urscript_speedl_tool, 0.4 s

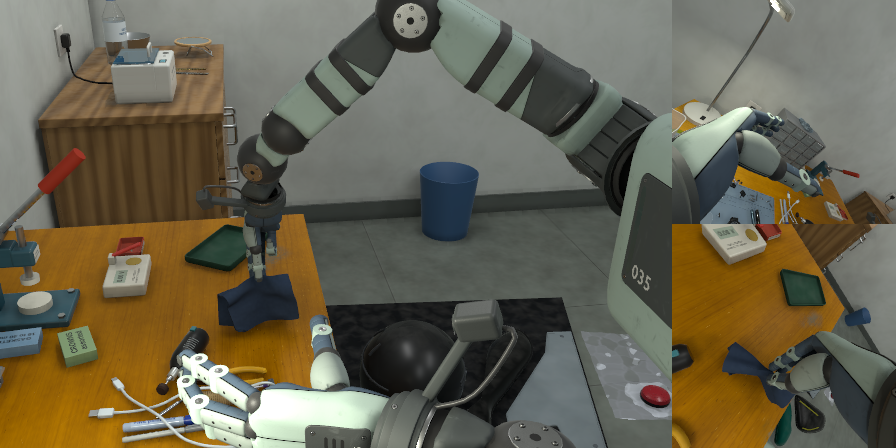R -119 538 935, 4 94 -33, -13 34 93, 2, tips 12 28 106, 20 42 105, 6 43 106, -8 35 51. L -55 294 406, -45 -3 89, 89 -4 45, 81, tips 13 10 103, 18 -89 104, 3 -89 105, -11 -90 102. Camera 628, 0 44 90, 100 0 0

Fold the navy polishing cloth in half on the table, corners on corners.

speedl(in_tool([0.000, 0.005, 0.003, 0.02, 0.04, -0.01]), a=5) # right
rq_move(255) # right
set_thumb([0.000, 0.000, 0.000]) # right
set_index([0.000, 0.000, 0.000]) # right
set_middle([0.000, 0.000, 0.000]) # right
set_ring([0.000, 0.000, 0.000]) # right
speedl(in_tool([0.000, 0.000, 0.000, 0.00, 0.00, 0.00]), a=5) # left
rq_move(0) # left
set_thumb([0.000, 0.000, 0.000]) # left
set_index([0.000, 0.000, 0.000]) # left
set_middle([0.000, 0.000, 0.000]) # left
set_ring([0.000, 0.000, 0.000]) # left
